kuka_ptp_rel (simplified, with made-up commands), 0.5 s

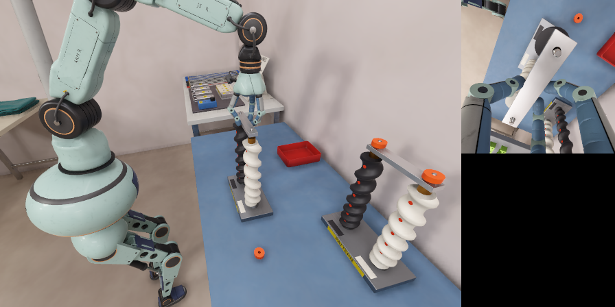R joints 32 24 84 3 68 -13, 435 -276 330, -6 1 -100, 94 -34 -6, 27, tips 0 -29 147, 13 9 145, -16 10 144. Torso joints 269. Base. Camera 78 -774 619, 41 72 -56, 84 -53 -7

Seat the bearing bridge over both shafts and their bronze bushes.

PTP_REL {A1 -0.20, A2 0.10, A3 -0.14, A4 -0.46, A5 0.24, A6 0.91}
GRIP(12.4)
